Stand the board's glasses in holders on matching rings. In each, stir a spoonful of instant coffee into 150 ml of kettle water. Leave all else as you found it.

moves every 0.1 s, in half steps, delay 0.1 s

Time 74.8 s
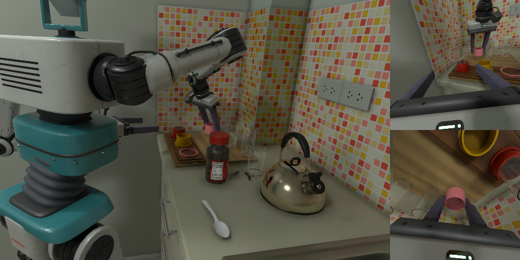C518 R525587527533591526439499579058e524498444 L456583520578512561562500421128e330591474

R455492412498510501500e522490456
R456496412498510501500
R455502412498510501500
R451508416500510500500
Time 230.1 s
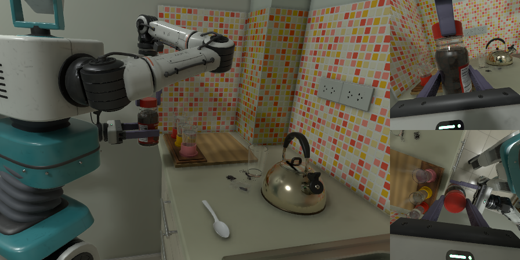C518 R460552481500600500409500458064e515504432 L468576483595500530530500405076e331592469

hold
R500500500
R500496500
R500490500
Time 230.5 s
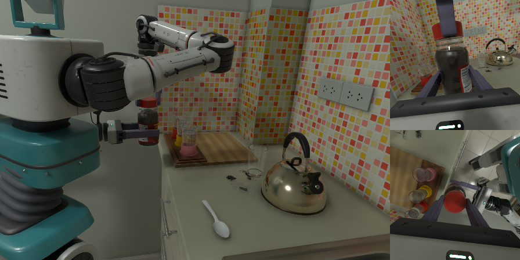C518 R460552481500600500410500456064e514504432 L468575483595500530530500405076e331592469

R500478500
R502466499500504500500e495468493
R511454500500514500500e496452484
R522450501500524500500e497458482
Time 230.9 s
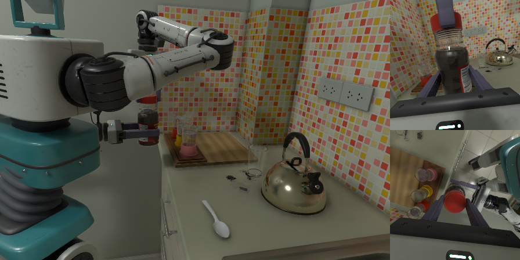C518 R460548481500600500409500458064e514500432 L468575483595500530530500405076e331592469

R533456503500538500500e502468478
R544464505500552500500e503462469
R551472506500558500500e505466468
R553480506500562500500e509482473
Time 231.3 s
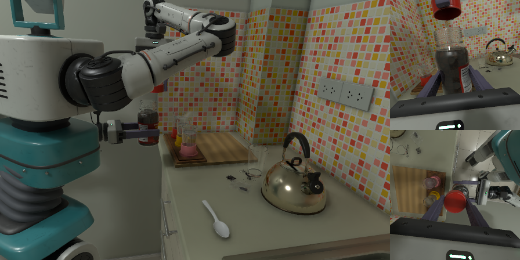C518 R467538482500600500401500485064e514491426 L468575483595500530530500405076e331592469

R553490506499562498500e507480472
R555496505499562498500e503476469
R553502506502562499500e507488474
R553508506502562499500e511500479
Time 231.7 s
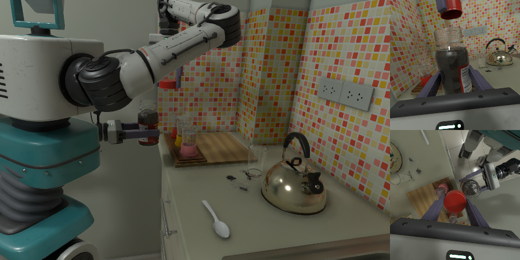C518 R480535483500600500405500533064e515486420 L468575483595500530530500405076e331592469

R555516505500562500500e511504483
R556524507500564500500e512508485
R553532506500562500500e512512487
R553538506500562500500e512514487
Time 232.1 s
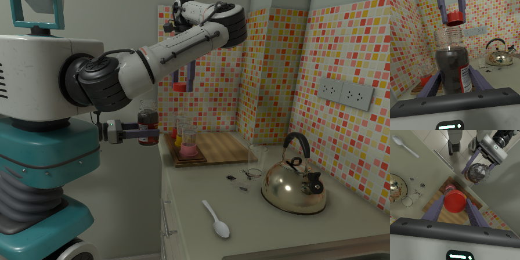C518 R492539484500600500432500574064e518487416 L468575483595500530530500405076e331592469

R553544506500562500500e512516487
R555550505499562498500
R555558505501562497500
R553566506502564499500
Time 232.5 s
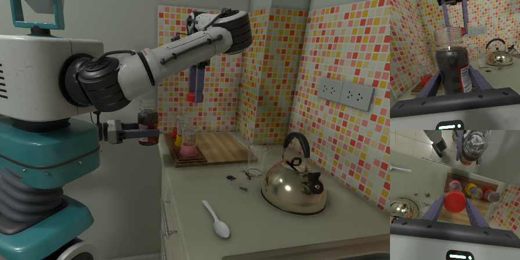C518 R504548486500600500474500597064e521491413 L468575483595500530530500405076e331592469

R553572506500564500500
R553578506500562500500
R553582506502560499500
R551586506502558499500
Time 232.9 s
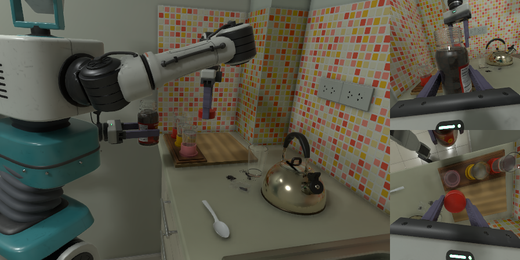C518 R516565487500600500523501597064e524498412 L468575483595500530530500405076e331592469

R549590505499558498500
R547592506499554498500
R540588504502546499500
R533580503502540499500
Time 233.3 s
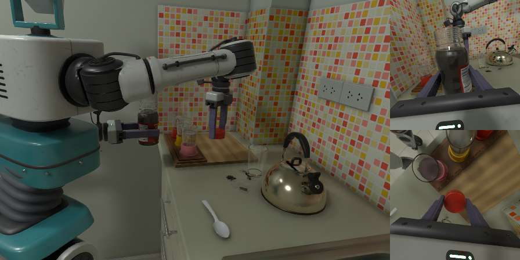C518 R527585488500600499563501578064e525507415 L468575483595500530530500405076e331592469

R524566502502528499500
R514552503502516499500
R507532502
R502518499499502498524
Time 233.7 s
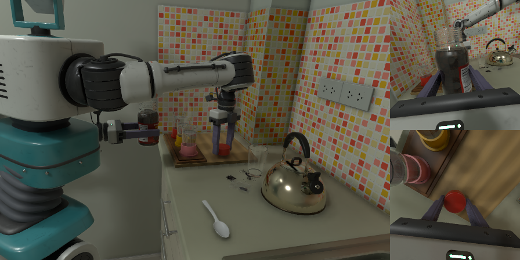C518 R533600489500600500579500562064e525514417 L468575483595500530530500405076e331592469

R500508500
hold
hold
hold
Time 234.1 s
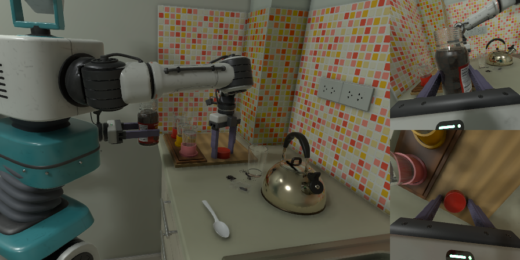C518 R533603489501600500579500561088e525515417 L468575483595500530530500405076e331592469

hold
hold
hold
R500488500
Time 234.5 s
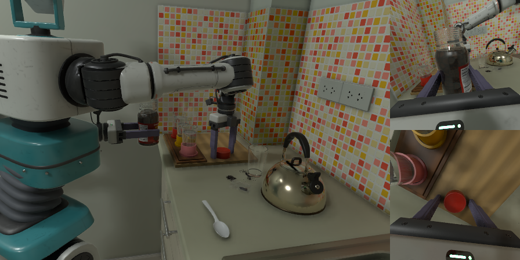C518 R533603489500600500579500561088e525515417 L468575483595500530530500405076e331592469

R499474498
R497460491498500501500
R494454479496502500500
R489458459490506497500
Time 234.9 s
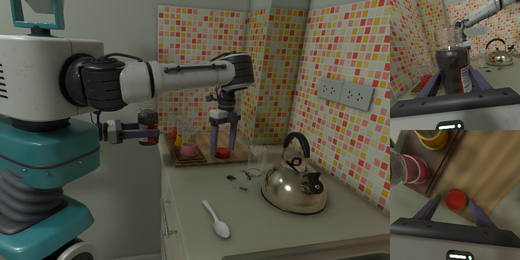C518 R533598488500600499579500561088e525513416 L468575483595500530530500405076e331592469

R483468438483508496500e505470473
R477484417478512493500e506474470
R474498401475514490500e508486469
R474506395473514491500e507490467
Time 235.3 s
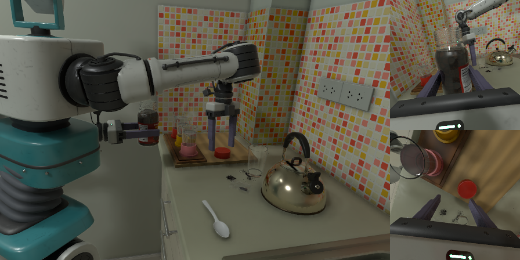C518 R529591475504599488583503556088e527507410 L468575483595500530530500405076e331592469

R474506395473514491500
R471504393472514489500
R471504393472514489460
R471504393472514489460
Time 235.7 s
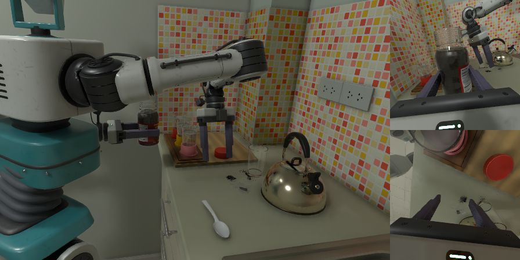C518 R523592452510594469589506545088e528505402 L468575483595500530530500405076e331592469

R472504395474514486460e504498477
R472504395474514486500e503500484
R472502397474512486460e504504482
R475502409476510488476e504508483
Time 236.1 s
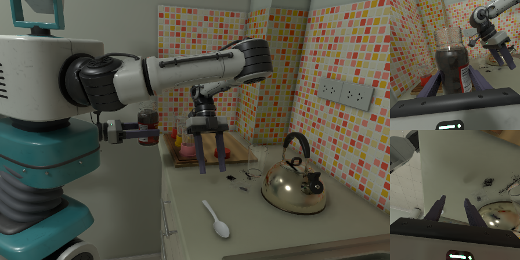C518 R517592428515585450594504535048e530506397 L468575483595500530530501405076e331592469

R478502425481510490500e502508493
R484502446486508492500
R491500465492504495500
R496500482
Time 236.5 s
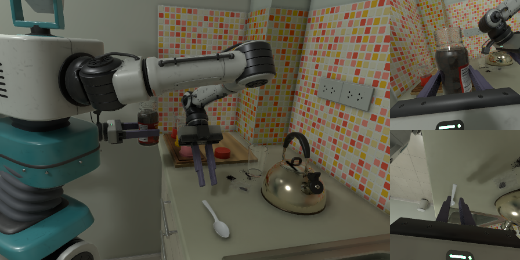C518 R513593411518576437596500528024e530507394 L468575483595500530530501405076e331592469

R499500496498500501500
hold
hold
R500512500
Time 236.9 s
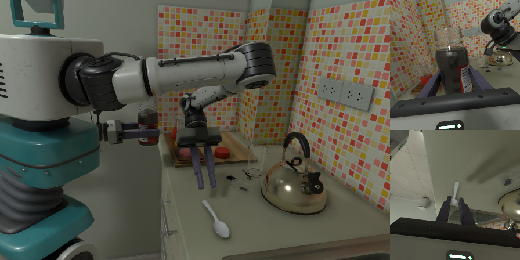C518 R512593409518574436596500527024e530507394 L468575483595500530530500405076e331592469

R501528497
R501540497
R501546497
R502538499
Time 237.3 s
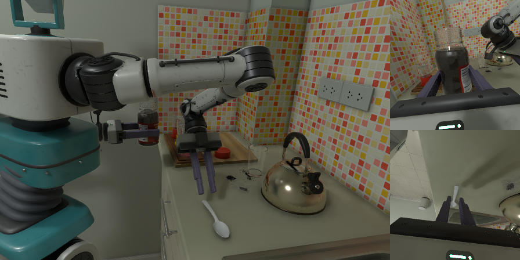C518 R512597409518574435596500527024e530510395 L468575483595500530530500405076e331592469

R500526500
R500512500
hold
hold
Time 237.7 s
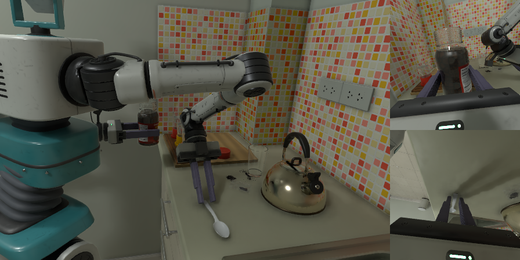C518 R513605409518574435596500527024e530513397 L468575483595500530530500405076e331592469

R500500500
R500504500
R500506500
R500508500
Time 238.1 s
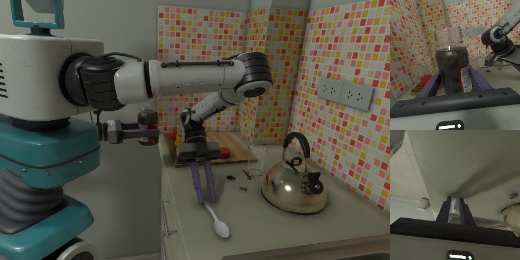C518 R513605409518574436596500527024e530513397 L468575483595500530530500405076e331592469

R500500500 L500500500
hold
hold
hold
